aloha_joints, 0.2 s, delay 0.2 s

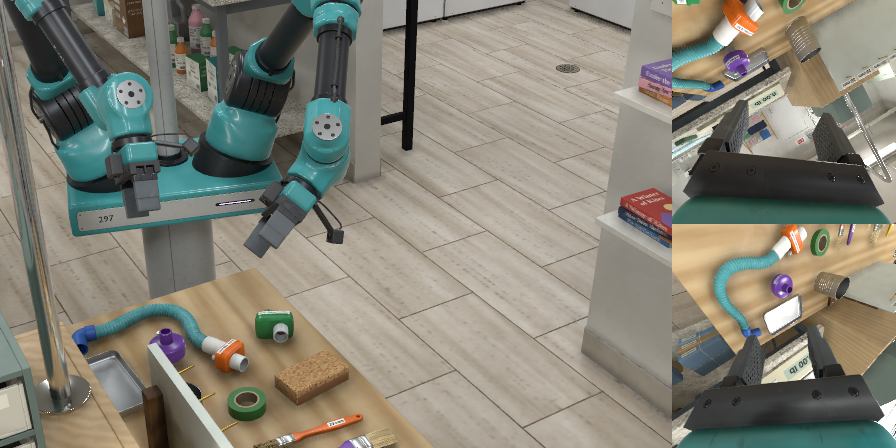R joints -18 23 130 -101 25 -1, 591 -98 235, 58 3 -81, 77 28 57, 54. L joints -4 38 92 71 29 21, 707 87 206, 53 -70 -48, 76 16 62, 80. Camera 2084 -153 1032, -84 22 -50, 26 97 0
[-0.076, 0.664, 1.608, 1.236, 0.498, 0.370, 0.85, -0.309, 0.408, 2.268, -1.764, 0.443, -0.011, 0.57]

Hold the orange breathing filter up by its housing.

[-0.102, 0.813, 1.384, 0.934, 0.746, 0.535, 0.85, -0.320, 0.467, 2.237, -1.848, 0.477, 0.311, 0.57]
